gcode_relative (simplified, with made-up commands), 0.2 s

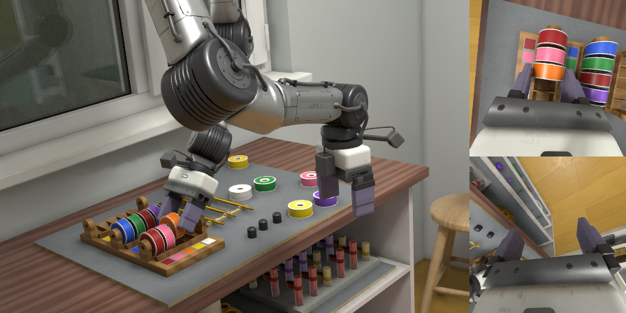R 329 -118 147, 0 0 -100, 64 -77 1, 94. L -14 -61 77, -33 -55 -76, -86 51 0, 52. Camera 453 -1286 628, -25 92 -31, 97 23 -10

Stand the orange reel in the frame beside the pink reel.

T2 G91 G1 X0.1 Y1.2 Z-8.4 A0.0 B0.0 C0.0 S47.3
